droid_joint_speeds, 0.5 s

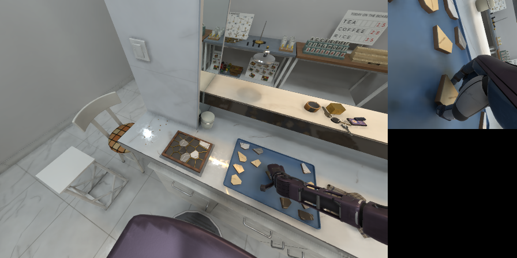R joints 66 48 -120 94 0 -46 80, 488 -245 18, 15 -35 -92, 93 36 2, 24, tips 13 13 104, 13 64 106, 5 36 62, -8 34 55, -18 33 50. Torso joints 824. Base. Camera 119 28 688, 56 25 -79, 41 -91 0

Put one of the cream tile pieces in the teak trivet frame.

[0.02, 0.01, 0.00, 0.03, 0.01, -0.01, -0.01, 0.89, 0.002, 0.010, -0.002, 0.002, -0.015, -0.003, 0.000, 0.000, -0.007, 0.000, 0.000, -0.007, 0.001, 0.000, -0.002, 0.000, 0.000, 0.000, 0.000]
